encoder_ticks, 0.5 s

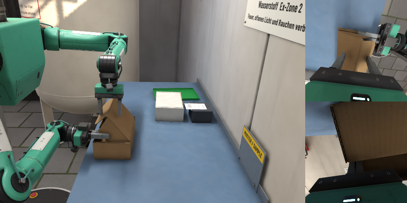R joints 34 36 -95 124 -56 -93 -86, 463 -104 112, 100 -1 -5, 1 100 0, 2. L joints 85 15 -92 106 85 -88 1, 471 -41 187, -2 -1 -100, -100 0 2, 67. Torso joints 683. Base. Camera 639 -973 647, 1 92 -40, 100 0 2
2435,2458,970,3460,1411,994,1069,2,3014,2215,1006,3254,3017,1047,2061,67,683,0,0,2048

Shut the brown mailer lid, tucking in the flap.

2435,2461,970,3464,1414,998,1072,18,2999,2215,1007,3228,3033,1049,2039,51,683,0,0,2048
